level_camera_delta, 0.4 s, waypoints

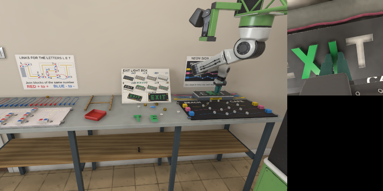R 691 472 1363, -3 98 17, 99 1 11, 13. Base. Camera 537, 1 36 93, 100 -2 0

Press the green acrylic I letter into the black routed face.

R500500500500500500510
